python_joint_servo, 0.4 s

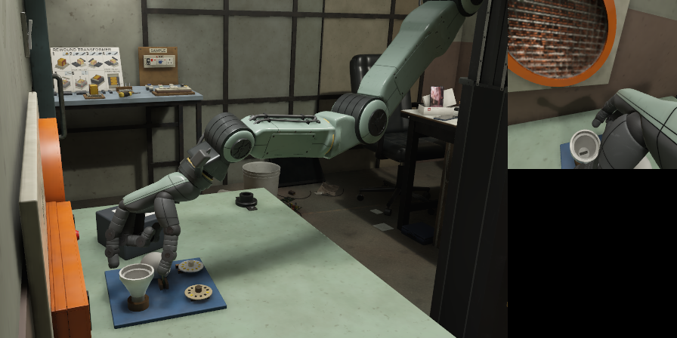R joints -23 43 54 -19 -57 67, 839 296 87, 22 38 -90, 86 -50 -1, 47, tips 20 11 149, 19 101 150, 8 52 90, -13 48 80. Torso joints 639. Base. Camera 863 1085 490, -26 -92 -29, -96 26 2
arm.servo_j([-0.406, 0.746, 0.949, -0.328, -0.997, 1.169])
arm.gripper.move(0.047)
arm.move_thumb(0.020, 0.011, 0.149)
arm.move_index(0.019, 0.101, 0.150)
arm.move_middle(0.008, 0.052, 0.090)
arm.move_ring(-0.013, 0.048, 0.080)
torso.move(0.639)
base.move(0.000, 0.000, 0.000)

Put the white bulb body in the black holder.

arm.servo_j([-0.413, 0.761, 0.887, -0.346, -0.952, 1.198])
arm.move_thumb(0.019, 0.012, 0.149)
arm.move_index(0.019, 0.100, 0.150)
arm.move_ring(-0.013, 0.049, 0.080)
